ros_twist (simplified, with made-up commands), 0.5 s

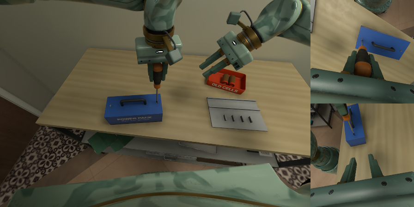R 455 -212 228, 0 66 -76, 100 0 0, 30. L 425 -38 239, 0 1 -100, -4 100 1, 29. Base. Camera 143 -7 522, 54 -5 -84, -9 -100 0

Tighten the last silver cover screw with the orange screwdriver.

right_twist: {linear: {x: 0.000, y: 0.000, z: 0.000}, angular: {x: 0.00, y: 0.00, z: 0.00}}
right_gripper: {position: 0.030}
left_twist: {linear: {x: -0.005, y: 0.004, z: 0.009}, angular: {x: -0.01, y: 0.00, z: 1.85}}
left_gripper: {position: 0.000}
cmd_vel: {linear: {x: 0.000, y: 0.000}, angular: {z: 0.000}}
